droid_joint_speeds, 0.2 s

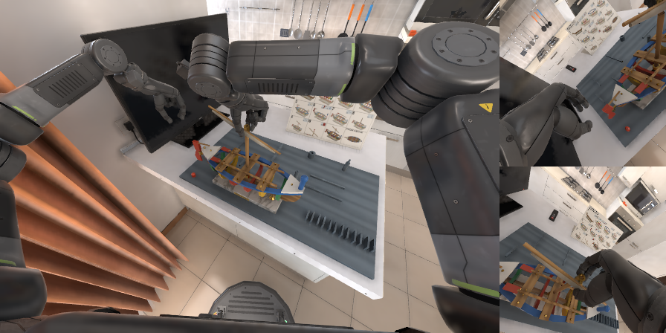R joints 113 2 -95 87 75 -103 112, 481 36 1208, 7 -2 -100, 84 -53 7, 23, tips 15 25 124, 24 65 126, 6 60 125, -10 41 60, -22 40 54. L joints 97 50 -84 71 104 -68 -21, 586 295 1175, 0 0 -100, -75 66 0, 25, tips 15 -27 124, 24 -67 126, 7 -67 125, -10 -40 66, -21 -39 59. Torso joints 394. Base. Head 3 47. Camera 73 7 1486, 68 3 -73, 5 -100 0

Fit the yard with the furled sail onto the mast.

[-0.08, 0.04, 0.00, 0.02, 0.00, 0.06, -0.03, 0.92, 0.002, -0.010, 0.001, 0.000, 0.000, 0.000, 0.000, 0.000, 0.000, 0.000, 0.000, 0.000, 0.000, 0.000, 0.000, 0.00, 0.00, 0.00, 0.00, 0.00, 0.00, 0.00, 0.73, 0.000, 0.000, 0.000, 0.000, 0.000, 0.000, 0.000, 0.000, 0.000, 0.000, 0.000, 0.000, 0.000, 0.000, 0.000, 0.000, 0.000, 0.000, 0.00, 0.00, 0.00]
